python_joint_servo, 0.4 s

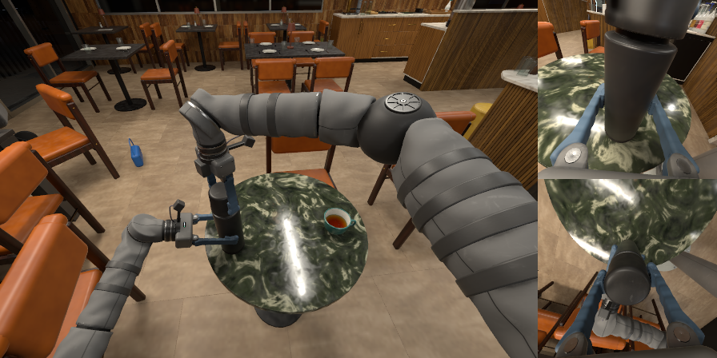R joints 100 -9 -101 69 -106 98 -91, 503 157 235, 0 0 -100, -68 -73 0, 75. L joints 5 23 -1 96 -111 87 -100, 504 152 98, 29 -92 -26, -95 -30 0, 75. Camera 103 5 683, 74 5 -67, 7 -100 0
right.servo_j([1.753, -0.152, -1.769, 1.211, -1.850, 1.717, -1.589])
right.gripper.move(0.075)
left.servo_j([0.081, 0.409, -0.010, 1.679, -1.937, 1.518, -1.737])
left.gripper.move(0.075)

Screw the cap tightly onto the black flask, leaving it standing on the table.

right.servo_j([1.701, -0.141, -1.706, 1.214, -1.948, 1.774, -0.623])
right.gripper.move(0.065)
left.servo_j([0.072, 0.404, -0.004, 1.689, -1.941, 1.508, -1.726])
left.gripper.move(0.066)
